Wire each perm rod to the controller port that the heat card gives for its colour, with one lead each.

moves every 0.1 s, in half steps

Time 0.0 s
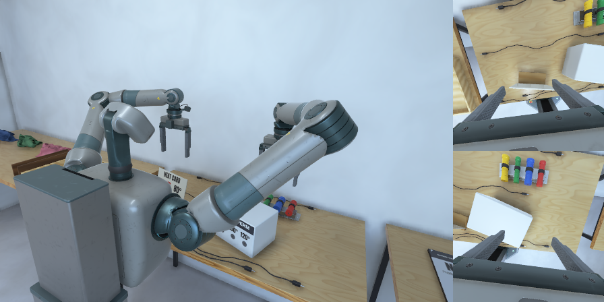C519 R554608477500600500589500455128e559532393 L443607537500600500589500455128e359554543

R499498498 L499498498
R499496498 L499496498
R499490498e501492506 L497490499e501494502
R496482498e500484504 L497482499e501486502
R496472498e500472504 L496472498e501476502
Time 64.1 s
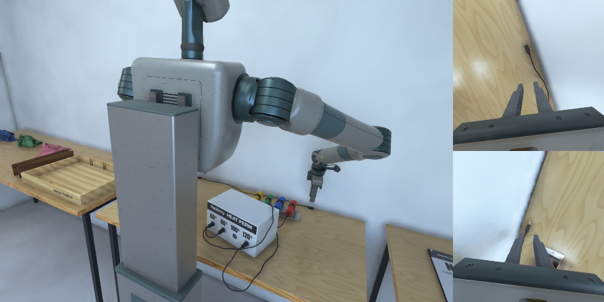C519 R619665546508596526474527407026e625558455 L474659607519596523560471575028e390555568

R507516507506532499504e488516515 L423544611504458500500e511518498
R507522507506526499500 L434544595504468500500
R506528506503520498500 L449544574503480501500
R505530504 L470544547
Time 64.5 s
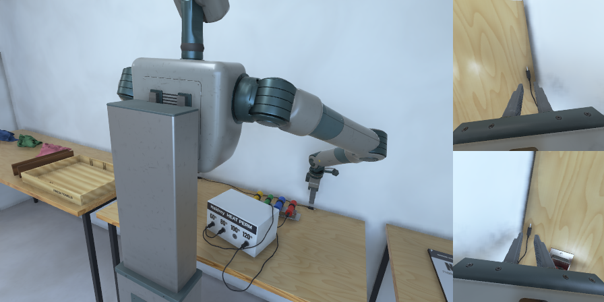C519 R620669548513595527460530414030e623561457 L463667624514595527543469585028e391558568

R502528503 L487542525
R500518500 L498530508
R502508499502500499500
hold
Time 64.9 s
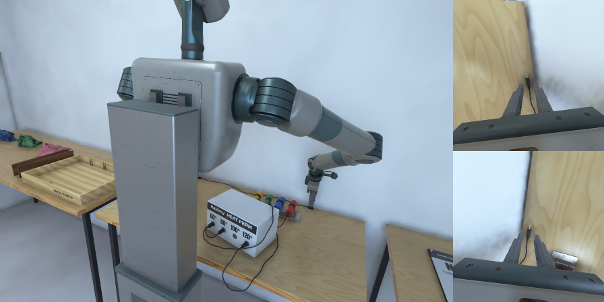C519 R620673549514595527458530414030e621564458 L461673627514595527542469585028e394561567

hold
R498498497
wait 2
R499498498 L499498498
hold
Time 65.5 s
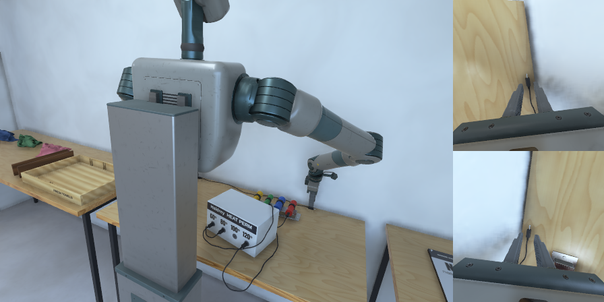C519 R620673549514595528458531415030e621564458 L461673627514595528542469585028e394561567

hold
hold
hold
R501498497 L501498497
L502498496
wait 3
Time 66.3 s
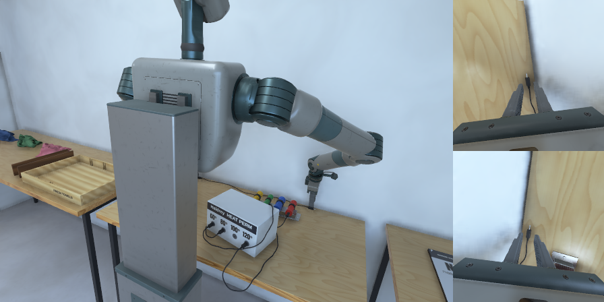C519 R620673549514595528458531415030e621564458 L462673627514595528542469585028e394561567

hold
R498512504500500500491 L502510499500498500493
R495524508 L504524502
R497536511 L506534506
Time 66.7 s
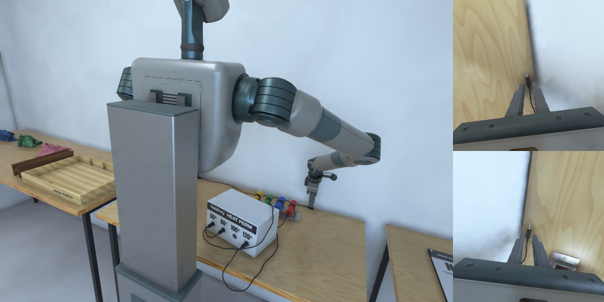C519 R620676550514595528458531414021e620565459 L462676627513595528542469586021e395562567

R502538511 L504536510
R505532508 L505530508
R501524506 L503524505
R501514502 L501514502
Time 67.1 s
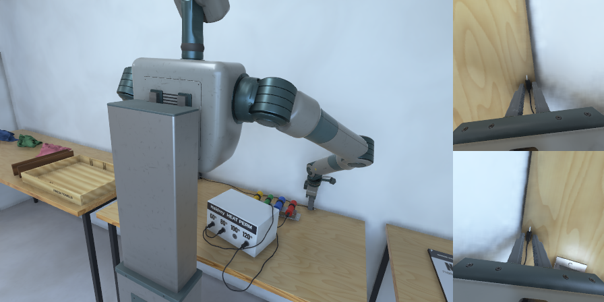C519 R621681551514595527458531414021e617569462 L463681629513595527542470586021e399566567

L500506500
L502500499
hold
hold
R499498498500500500493 L499498498502500499493
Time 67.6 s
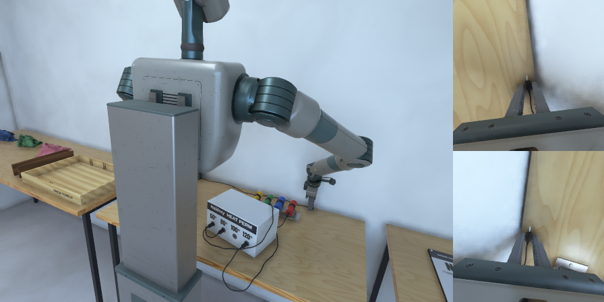C519 R621682551514595528458531415021e616569462 L463682629513595528542469586021e400567567

hold
L499498498
hold
R495500489495500503500 L496498490495498503500
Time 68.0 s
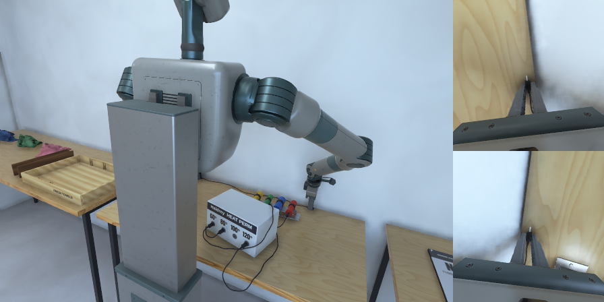C519 R621682551514595527458531414014e616569462 L463682629514595528541469585014e400567567

R489500474485500507500 L489500474485498507500
R482502464477500512500 L482502464477500512500
R480502461471500513500 L479504459471500513500
R480504461470500516500 L480504461467500516500
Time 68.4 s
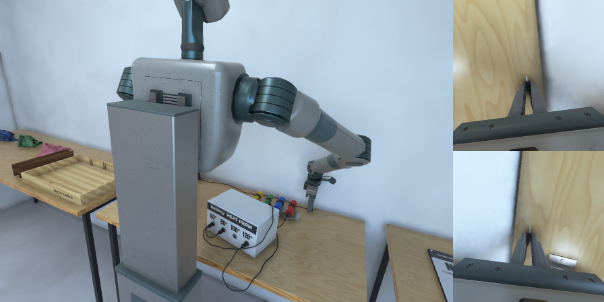C519 R618682546508599515457517412014e616569464 L460682624508598516542482589014e402566567

R481504462469500515500 L483504461467500516500
R483502468473500514500 L488502465472500512500
R486502478480500510500 L491500475482500509500
L495500484489500505500
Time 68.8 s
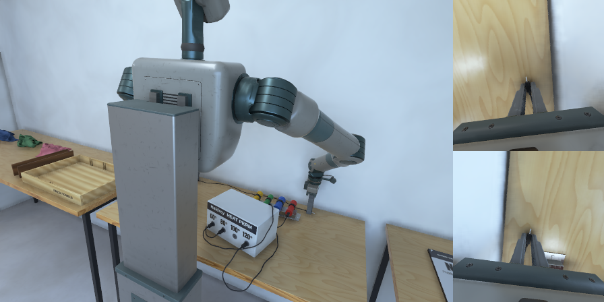C519 R616683542500600501456501410014e613569469 L458683620501600502543498590014e407567568

hold
hold
hold
hold
